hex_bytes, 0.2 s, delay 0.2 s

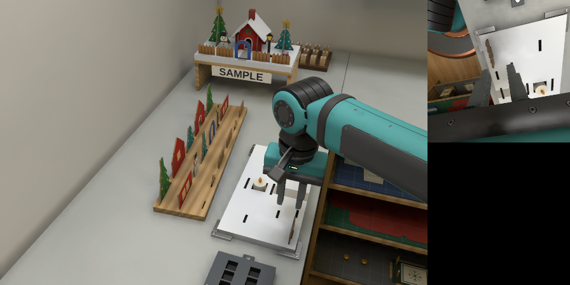R 146 572 565, 0 100 1, -94 0 34, 26. Camera 1497, -1 60 80, 100 1 0

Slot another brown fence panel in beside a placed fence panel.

66C9DD82880A7EF7CAC2B
